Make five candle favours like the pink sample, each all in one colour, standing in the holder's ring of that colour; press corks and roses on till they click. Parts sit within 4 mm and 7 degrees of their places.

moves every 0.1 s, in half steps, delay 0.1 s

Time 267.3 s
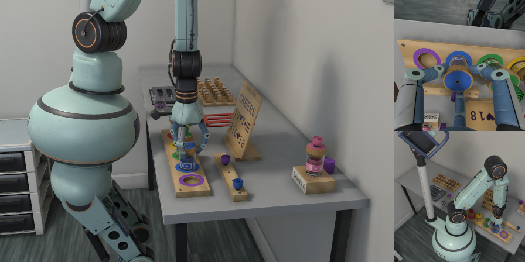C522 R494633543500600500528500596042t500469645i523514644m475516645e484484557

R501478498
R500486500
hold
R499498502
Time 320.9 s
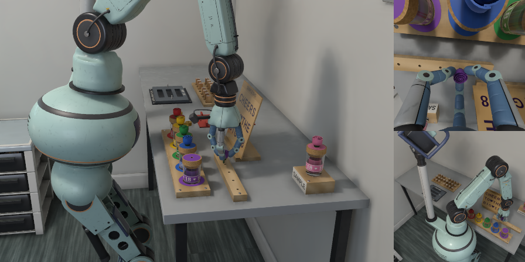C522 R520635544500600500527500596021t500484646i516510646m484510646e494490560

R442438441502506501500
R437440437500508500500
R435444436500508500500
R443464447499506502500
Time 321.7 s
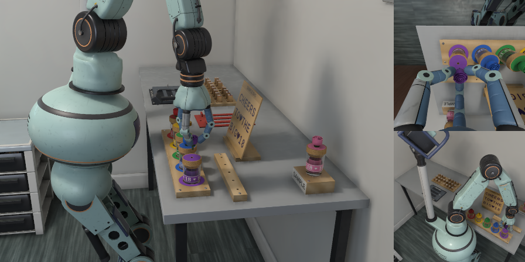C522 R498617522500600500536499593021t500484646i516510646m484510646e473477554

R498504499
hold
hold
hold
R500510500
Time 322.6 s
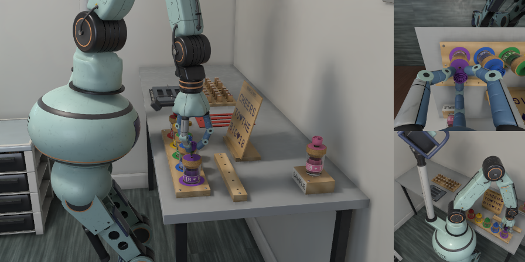C522 R497621522500600500535500594021t500484646i516510646m484510646e475479552

R500510500
hold
hold
hold
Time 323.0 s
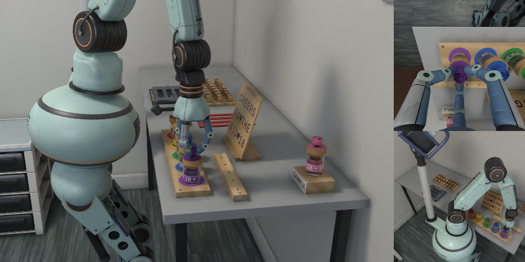C522 R497623522500600500535500594021t500484646i516510646m484510646e476481550

R500508500
R500516500
R500516500
R499516502
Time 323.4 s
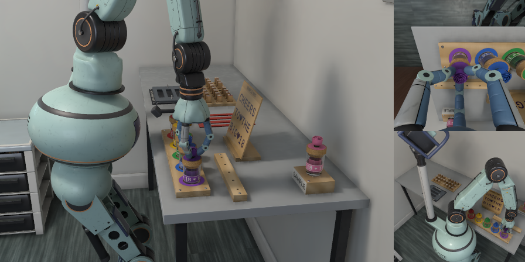C522 R498624522500600500536500593020t500484646i516509645m484510645e477482550

R499518502
R499520502
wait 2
R499510502
R499500502
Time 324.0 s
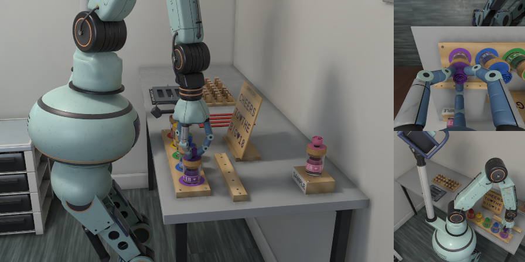C522 R498625522500600500536500593020t500484646i516509645m483510645e478482549

R499494502
R500488500
R500486500
hold
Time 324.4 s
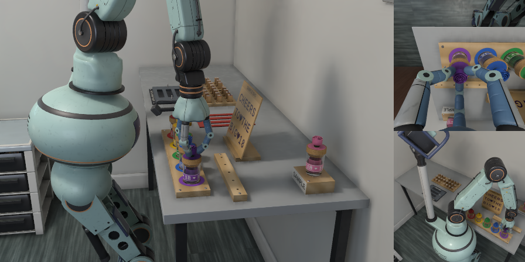C522 R497623522500600500536500593020t500484646i516509645m483510645e476480551

hold
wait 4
R500502500
R502506501
R503508500
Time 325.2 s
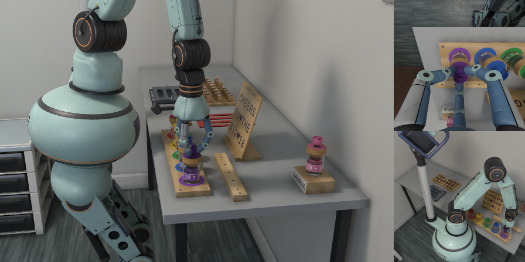C522 R497623522500600500536500593020t500484646i516509645m483510645e476480551

R500506500t500519490i477487485m523486485
Rt500507497i491495496m509495496
Rt500499500i501500500m499500500
Rt500497500i502501500m498501500
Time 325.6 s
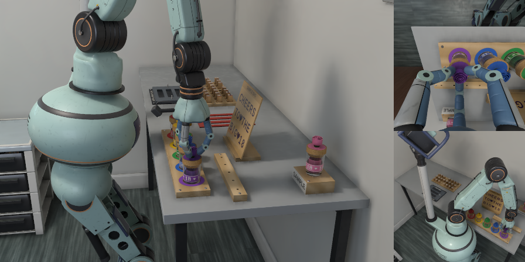C522 R498624522500600500535500593022t500483646i517510646m483510646e477481550

Rt500497500i503501500m497502500
hold
Ri501501500m499501500
Ri499500500m501499500
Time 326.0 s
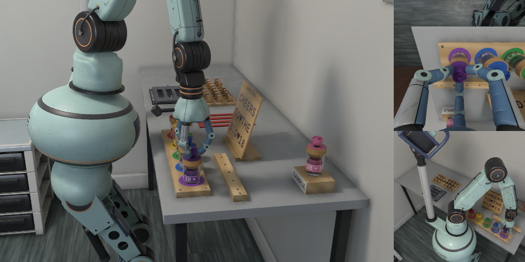C522 R498624522500600500535500593029t500479646i520511646m480512646e477481550

Ri499500500m501499500
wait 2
R500490500t500493500i505503500m495503500
R500476500
R500454500t500482500i515509500m485508500
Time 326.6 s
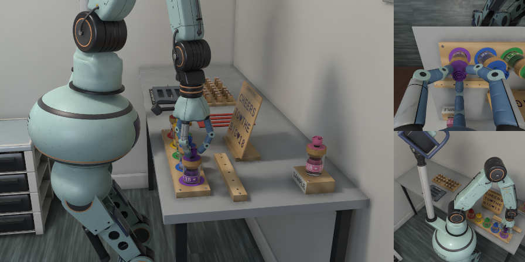C522 R498622522500600500536500593033t500476646i521512646m479512646e476481551

R500436500t500474500i523513501m477513501
R500422500t500477500i521512501
R500418500m486508500
R500428500
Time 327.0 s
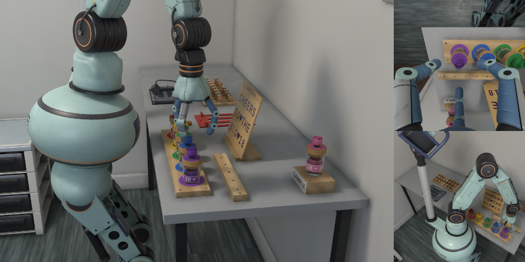C522 R498608522500600500536500593082t500450647i542524647m458524647e468474558

R500446500t500498500
R501466498
R501482498
R500492500
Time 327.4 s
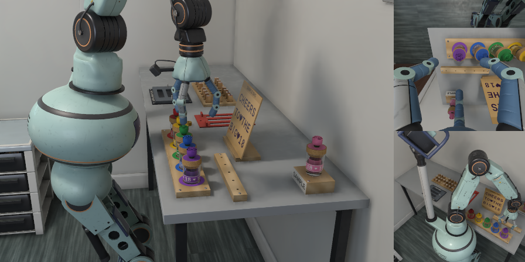C522 R498597522500600500536500593089t500447647i545526647m454526647e461469565

hold
hold
hold
hold
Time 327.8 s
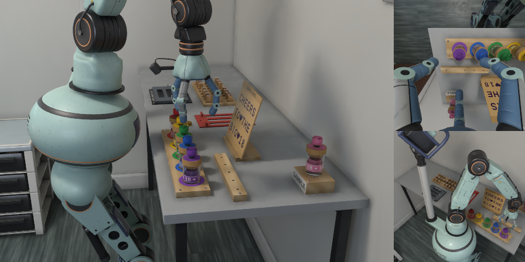C522 R498597522500600500536500593090t500447647i545526647m454526647e460469566

hold
hold
hold
hold
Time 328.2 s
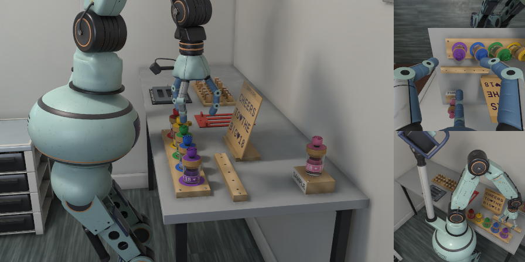C522 R498597522500600500536500593090t500447647i545526647m454526647e460469566

done
